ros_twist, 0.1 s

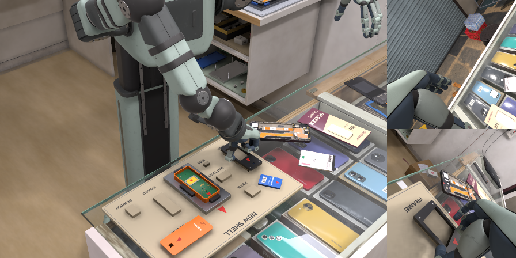R 443 2 24, 0 0 -100, -21 98 0, 33, tips 13 8 92, 13 70 92, 5 37 62, -8 34 55. L 462 282 317, 0 0 -100, -100 0 0, 81, tips 13 10 103, 18 -89 104, 3 -89 105, -11 -90 102. Base. Camera 1192 -572 818, -69 40 -61, 50 87 0

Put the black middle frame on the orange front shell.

right_twist: {linear: {x: 0.002, y: -0.003, z: -0.015}, angular: {x: 0.00, y: 0.00, z: 0.00}}
right_gripper: {position: 0.033}
right_thumb: {thumb_x: 0.000, thumb_y: 0.000, thumb_z: 0.000}
right_index: {index_x: 0.000, index_y: 0.000, index_z: 0.000}
right_middle: {middle_x: 0.000, middle_y: 0.000, middle_z: 0.000}
right_ring: {ring_x: 0.000, ring_y: 0.000, ring_z: 0.000}
left_twist: {linear: {x: 0.000, y: 0.000, z: 0.000}, angular: {x: 0.00, y: 0.00, z: 0.00}}
left_gripper: {position: 0.081}
left_thumb: {thumb_x: 0.000, thumb_y: 0.000, thumb_z: 0.000}
left_index: {index_x: 0.000, index_y: 0.000, index_z: 0.000}
left_middle: {middle_x: 0.000, middle_y: 0.000, middle_z: 0.000}
left_ring: {ring_x: 0.000, ring_y: 0.000, ring_z: 0.000}
cmd_vel: {linear: {x: 0.000, y: 0.000}, angular: {z: 0.00}}
